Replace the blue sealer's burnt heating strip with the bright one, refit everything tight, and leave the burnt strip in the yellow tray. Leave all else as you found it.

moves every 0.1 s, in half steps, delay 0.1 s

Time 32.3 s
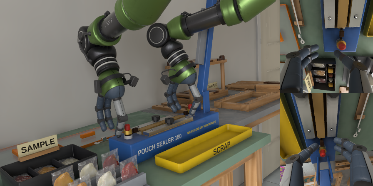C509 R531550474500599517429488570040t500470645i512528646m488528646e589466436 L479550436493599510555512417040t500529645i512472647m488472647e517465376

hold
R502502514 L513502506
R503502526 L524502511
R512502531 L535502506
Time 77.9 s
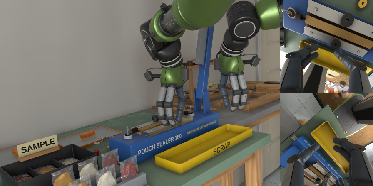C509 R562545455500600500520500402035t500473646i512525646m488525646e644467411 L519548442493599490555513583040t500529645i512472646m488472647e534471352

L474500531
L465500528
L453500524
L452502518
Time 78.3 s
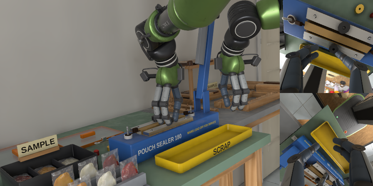C509 R562545455500600500520500402035t500473646i512525646m488525646e644467411 L516548445493599490555512583044t500533646i512472646m488472647e532471356

L466504516t500493499
L506504513t500492499
L547502506t500496499
L564500478t500499500
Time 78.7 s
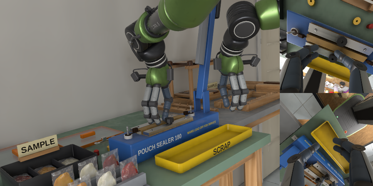C509 R562545455500600500520500402035t500473646i512525646m488525646e644467411 L510548449493599489555512583040t500529645i512472646m488472647e531470360

L554500449t500501500
L524502449t500502500
L496502470t500501500
L478502505
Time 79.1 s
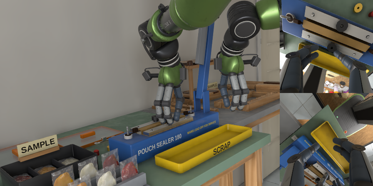C509 R562545455500600500520500402035t500473646i512525646m488525646e644467411 L519548444493599489555513583040t500528645i512472646m488472647e533471354

L473502525
L465502528
L453502524
L452502518t500495500
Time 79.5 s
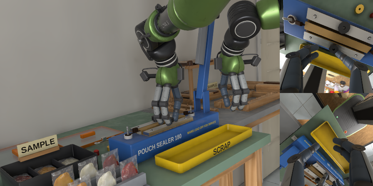C509 R562545455500600500520500402035t500473646i512525646m488525646e644467411 L516548445494599490555512583044t500533646i512472646m488472647e532471356

L466502516t500493499
L506502513t500492499
L547502506
L562500478t500499500
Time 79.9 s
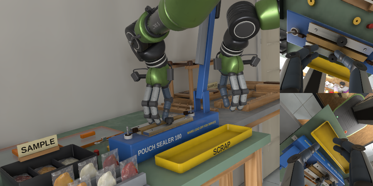C509 R562545455500600500520500402035t500473646i512525646m488525646e644467411 L510548448493599489555512583040t500529645i512472646m488472647e531470360

L552500451t500501500
L524502449t500502500
L496502470t500501500
L480502502
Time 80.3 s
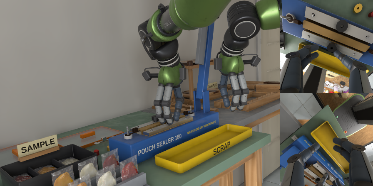C509 R562545455500600500520500402035t500473646i512525646m488525646e644467411 L518548444493599489555513583040t500529645i512472646m488472647e533471354

L473502525
L465502528
L453500524
L452502520t500495499
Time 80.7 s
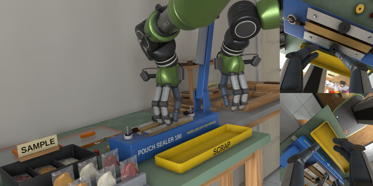C509 R562545455500600500520500402035t500473646i512525646m488525646e644467411 L516548445494599490555512583045t500533646i512472646m488472647e532471356

L466502516t500492499
L506502515t500491499
L547502506
L562500478t500500501
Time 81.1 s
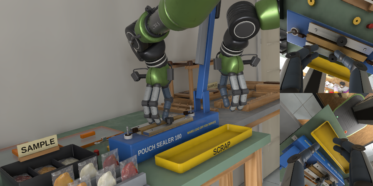C509 R562545455500600500520500402035t500473646i512525646m488525646e644467411 L510548448493599489555512583040t500528645i512472646m488472647e531470360

L552502449t500502500
L524502449t500502500
L496502470
L480500504
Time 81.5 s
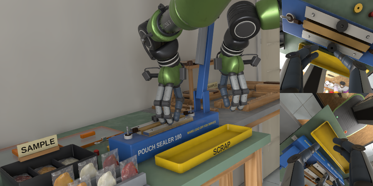C509 R562545455500600500520500402035t500473646i512525646m488525646e644467411 L519548444493599489555513583040t500529646i512472646m488472647e533471354

L473502527
L465502530
L453502524
L452502518t500495499
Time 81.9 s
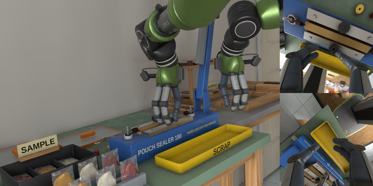C509 R562545455500600500520500402035t500473646i512525646m488525646e644467411 L516548445494599490555512583044t500533646i512472646m488472647e532471356

L466502516t500493499
L506502513t500492499
L547502506
L562500478t500500501
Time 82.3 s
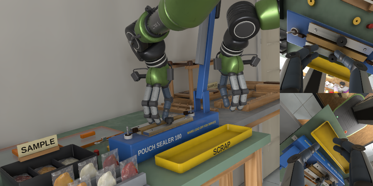C509 R562545455500600500520500402035t500473646i512525646m488525646e644467411 L510548448493599489555512583040t500529645i512472646m488472647e531470360

L552500451t500501500
L524502449t500502500
L496500470t500501500
L480502502
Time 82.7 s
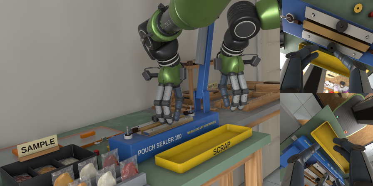C509 R562545455500600500520500402035t500473646i512525646m488525646e644467411 L519548444493599489555513583040t500529645i512472646m488472647e533471354

L473502525
L465502528
L453502524
L452502518t500495499
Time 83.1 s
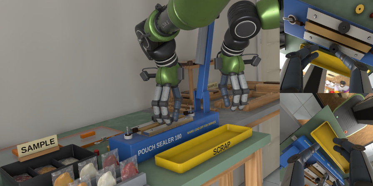C509 R562545455500600500520500402035t500473646i512525646m488525646e644467411 L516548445494599490555512583045t500533646i512472646m488472647e532471356

L466504516t500492499
L506502515
L547502508t500494499
L562500478t500499500
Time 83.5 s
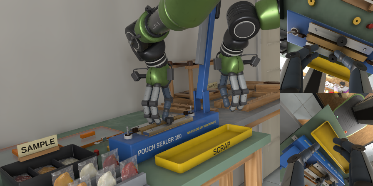C509 R562545455500600500520500402035t500473646i512525646m488525646e644467411 L510548448493599489555512583040t500529645i512472646m488472647e531470360

L554500449t500501500
L534502446t500502500
hold
hold
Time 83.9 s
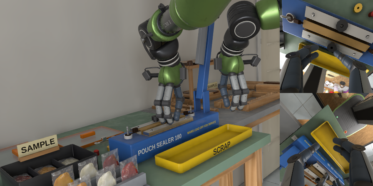C509 R562545455500600500520500402035t500473646i512525646m488525646e644467411 L519548444493599489555513583040t500528645i512472646m488472647e533471353

hold
hold
hold
hold
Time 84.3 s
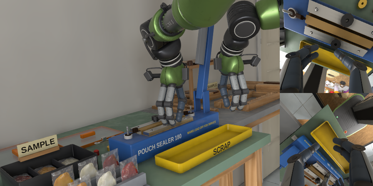C509 R562545455500600500520500402035t500473646i512525646m488525646e644467411 L519548442493599490555512583040t500529645i512472646m488472647e534471352

hold
L490500499
L480500504
L474502519
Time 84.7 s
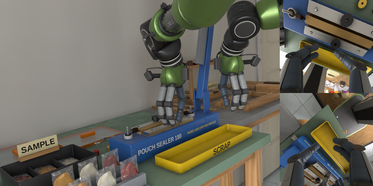C509 R562545455500600500520500402035t500473646i512525646m488525646e644467411 L519548442493599490555513583040t500529645i512472646m488472647e534471352

L474502531
L465502530
L453500524
L452502518t500495500
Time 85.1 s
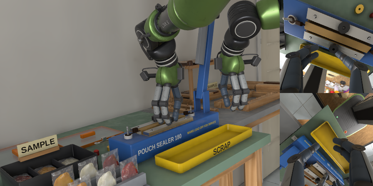C509 R562545455500600500520500402035t500473646i512525646m488525646e644467411 L516548445494599490555512583044t500533646i512472646m488472647e532471356

L466502516
L506502513t500492499
L547502506t500496499
L564500478t500499500
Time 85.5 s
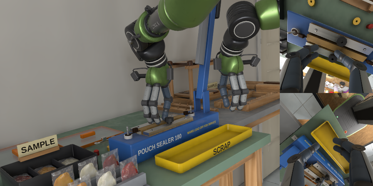C509 R562545455500600500520500402035t500473646i512525646m488525646e644467411 L510548449494599489555512583040t500529646i512472646m488472647e531470360

L554502449t500501500
L524502449t500502500
L496502470
L478502505
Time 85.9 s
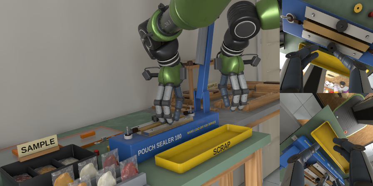C509 R562545455500600500520500402035t500473646i512525646m488525646e644467411 L519548444493599489555513583040t500528645i512472646m488472647e533471354

L473502525
L465502528
L453502524t500498500
L452502518t500495500
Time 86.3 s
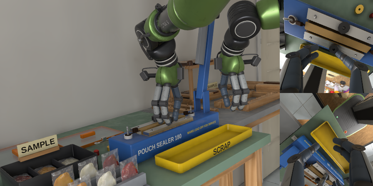C509 R562545455500600500520500402035t500473646i512525646m488525646e644467411 L516548445494599490555512583045t500534646i512472646m488472647e532471356

L466502516t500493499
L506502515t500492499
L547502506
L564500478t500499500
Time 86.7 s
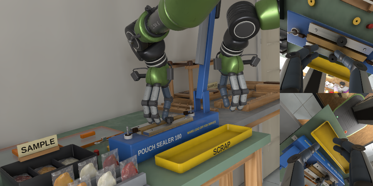C509 R562545455500600500520500402035t500473646i512525646m488525646e644467411 L510548448493599489555512583040t500529645i512472646m488472647e531470360

L554500449t500501500
L524502449t500502500
L496502470
L478502505
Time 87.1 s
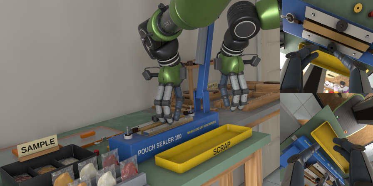C509 R562545455500600500520500402035t500473646i512525646m488525646e644467411 L519548444493599489555513583040t500528645i512472646m488472647e533471353

L473502527
L465502528
L453500524t500498500
L452502518t500495500
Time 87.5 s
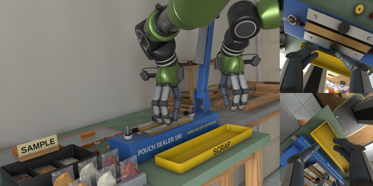C509 R562545455500600500520500402035t500473646i512525646m488525646e644467411 L516548445494599490555512583044t500533646i512472646m488472647e532471356

L466502516t500493499
L506502513t500492499
L547502506
L562500478t500499500
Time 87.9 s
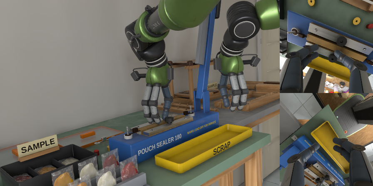C509 R562545455500600500520500402035t500473646i512525646m488525646e644467411 L510548448493599489555512583040t500529645i512472646m488472647e531470360

L552502451t500501500
L524502449t500502500
L496502470
L480500502
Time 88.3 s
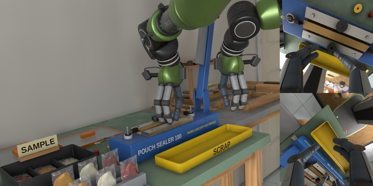C509 R562545455500600500520500402035t500473646i512525646m488525646e644467411 L518548444493599489555513583040t500529645i512472646m488472647e533471354

L473502525
L465502528
L453502524t500498500
L452502520t500495500
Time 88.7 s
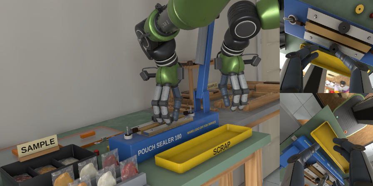C509 R562545455500600500520500402035t500473646i512525646m488525646e644467411 L516548445494599490555512583045t500534646i512472646m488472647e532471356

L466502516t500492500
L506502515t500491499
L547502506t500495499
L562500478t500500499
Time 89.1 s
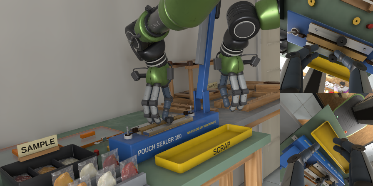C509 R562545455500600500520500402035t500473646i512525646m488525646e644467411 L510548448493599489555512583040t500528646i512472646m488472647e531470360

L552500449t500502500
L524502449
L496502470
L480502504
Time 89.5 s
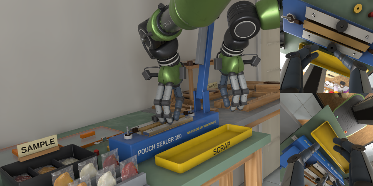C509 R562545455500600500520500402035t500473646i512525646m488525646e644467411 L518548444493599489555513583040t500529645i512472646m488472647e533471353

L473502527
L465502530
L453500524
L452502518t500495500
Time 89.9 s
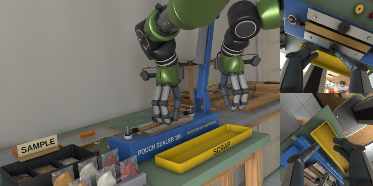C509 R562545455500600500520500402035t500473646i512525646m488525646e644467411 L516548445494599490555512583044t500533646i512472646m488472647e532471356

L466502516t500493499
L506502515t500492499
L547502506
L562500478t500499500
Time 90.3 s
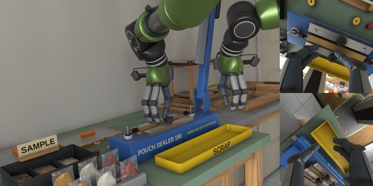C509 R562545455500600500520500402035t500473646i512525646m488525646e644467411 L510548449493599489555512583040t500528645i512472646m488472647e531470360

L554500449t500502500
L534502446
hold
hold
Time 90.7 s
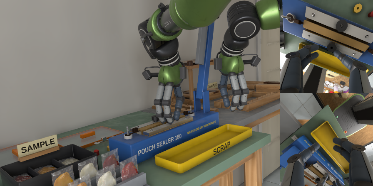C509 R562545455500600500520500402035t500473646i512525646m488525646e644467411 L519547444493599489555513583040t500529645i512472646m488472647e533471353

hold
hold
hold
L490502501
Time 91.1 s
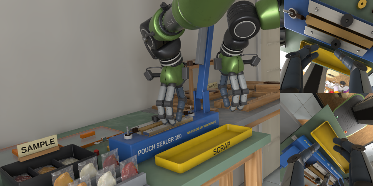C509 R562545455500600500520500402035t500473646i512525646m488525646e644467411 L519548442493599490555512583040t500529645i512472646m488472647e534471352

L480500504
L476500519
L474500531
L465502530
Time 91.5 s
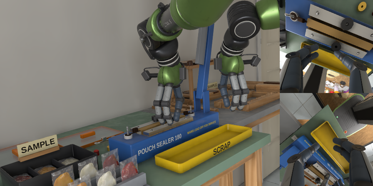C509 R562545455500600500520500402035t500473646i512525646m488525646e644467411 L517548443493599489555513583041t500529645i512472646m488472647e533471353

L453502524t500498500
L452502518t500495500
L466504516t500493499
L508502513t500492499
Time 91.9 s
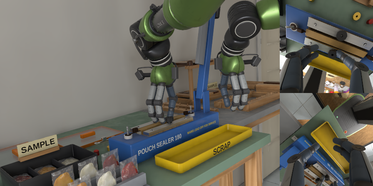C509 R562545455500600500520500402035t500473646i512525646m488525646e644467411 L512547447493599490555512583045t500534646i512472646m488472647e531471358

L549502506t500496499
L564500478t500500501
L552500449t500502500
L522502449
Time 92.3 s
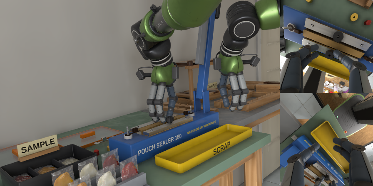C509 R562545455500600500520500402035t500473646i512525646m488525646e644467411 L515547449493599490555513583039t500528645i512472646m488472647e532471359

L496502470
L480502504
L475502525
L465500528
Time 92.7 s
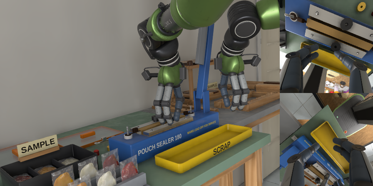C509 R562545455500600500520500402035t500473646i512525646m488525646e644467411 L517548443493599490555512583041t500530645i512472646m488472647e533471353

L453500524t500498500
L452502518t500495500
L466504516t500493499
L508504513t500492499
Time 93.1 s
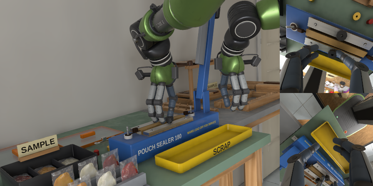C509 R562545455500600500520500402035t500473646i512525646m488525646e644467411 L512547447493599490555512583045t500534646i512472646m488472647e531471358

L547502508t500496499
L562500478t500500501
L552500451t500502500
L522502449
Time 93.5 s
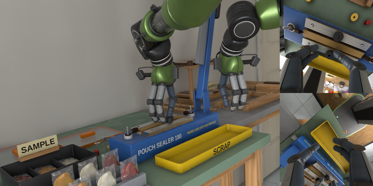C509 R562545455500600500520500402035t500473646i512525646m488525646e644467411 L515547449493599490555513583038t500527645i512472646m488472647e532471359

L496502470
L480502502
L475502525
L465502530
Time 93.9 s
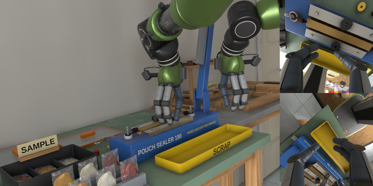C509 R562545455500600500520500402035t500473646i512525646m488525646e644467411 L518548443493599490555512583041t500530645i512472646m488472647e533471353

L451500526t500498500
L450500520t500495500
L460502515t500493500
L473502511t500491499
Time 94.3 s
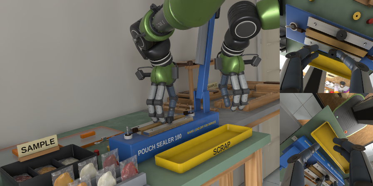C509 R562545455500600500520500402035t500473646i512525646m488525646e644467411 L512547447493599490555512583046t500535646i512472646m488472647e531471358

hold
Lt500500499
Lt500502500
hold
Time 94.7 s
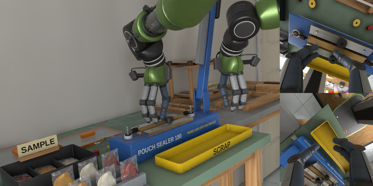C509 R562545455500600500520500402035t500473646i512525646m488525646e644467411 L509547449493599489555512583038t500527645i512472646m488472647e530470360

hold
hold
hold
L513504506502500500500t500497500i500502500m500503499
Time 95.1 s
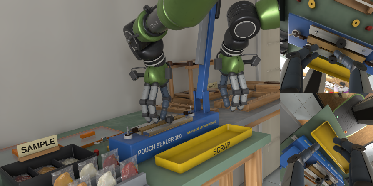C509 R562545455500600500520500402035t500473646i512525646m488525646e644467411 L509547449493599489555513583040t500529645i512472646m488472647e530470361

L526504513t500486496i500511498m500512497
L538506512504500498500t500497499i500503499m500504499
L541506507t500485495i500512497m500512497
L538508495504500498500t500506502i500497501m500496501
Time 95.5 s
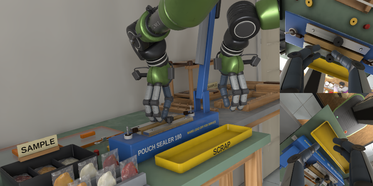C509 R562545455500600500520500402035t500473646i512525646m488525646e644467411 L511548450493599490555512583028t500522644i512477646m488478645e530470361

L529506490
Lt500510503m500493502
Lt500504501
L503502496
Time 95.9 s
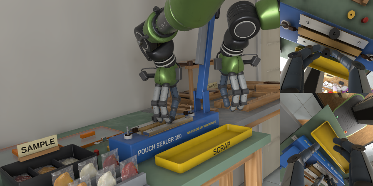C509 R562545455500600500520500402035t500473646i512525646m488525646e644467411 L517548450494599492555510583032t500525645i512476646m488476646e532471359

hold
hold
Lt500496500i500503500m500504500
Li500504500m500505500
Lt500496500i500504500
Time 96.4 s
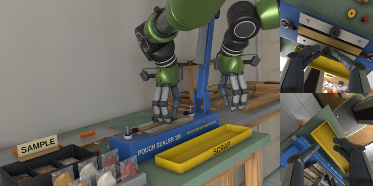C509 R562545455500600500520500402035t500473646i512525646m488525646e644467411 L517549450494600492555510583032t500525645i512476646m488476647e532471359

Lt500496500i500504500m500505500
Lt500496500i500504500m500505500
Lt500496500i500504500m500505500
Lt500496500i500504500m500505500
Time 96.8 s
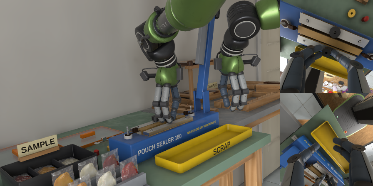C509 R562545455500600500520500402035t500473646i512525646m488525646e644467411 L517549450494600492555510583022t500520645i512481646m488482647e532471359

Lt500501500i500504500m500505500
Li500504500m500502500
Li500504500m500500499
Li500504500
Lt500495499i500503499m500505499
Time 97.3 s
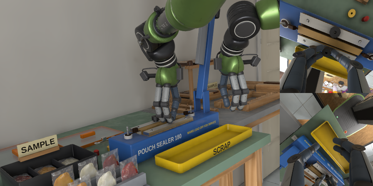C509 R562545455500600500520500402035t500473646i512525646m488525646e644467411 L517548450494600492555510583019t500521645i512485647m488485647e532471359

Lt500487496i500508497m500511497
Lt500484494i500510495m500513496
Lt500486494
L502500498t500486494i500511495m500512495
L502496498m500513495
